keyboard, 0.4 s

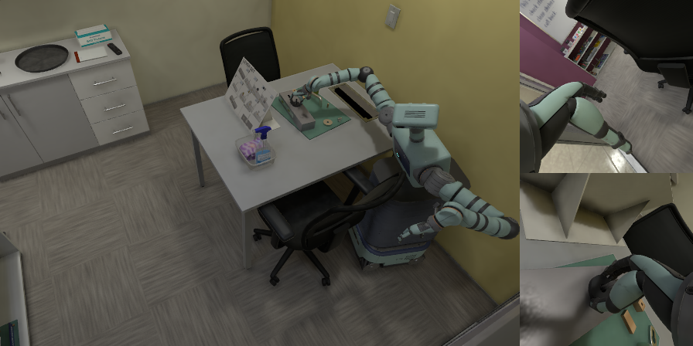R 253 1360 1764, -1 100 0, -86 -1 50, 39, tips 13 13 104, 20 65 105, 5 65 105. L 652 1267 759, -1 100 0, 99 1 16, 81, tips 13 10 103, 18 -89 104, 3 -89 105. Base. Camera 1440, 2 75 66, 100 -2 0

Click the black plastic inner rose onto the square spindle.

R> f5 x15
